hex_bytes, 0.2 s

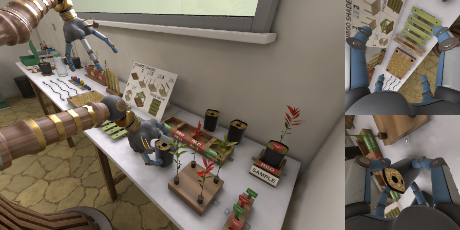R -31 484 505, 53 82 23, -81 41 41, 84, tips 0 -56 179, 49 -1 179, -1 47 179, -58 0 179. L -383 194 829, 24 95 22, 50 8 -86, 195, tips 0 110 179, 110 0 179, 0 -110 179, -110 0 179. Base. Camera 561, 1 53 85, 100 -2 0

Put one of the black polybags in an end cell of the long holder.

8057FD806800800800A2F8008B67DD7A98037DF8028247EA8D28037D2800800800800800800000800800800800800800800800800800800800800800800
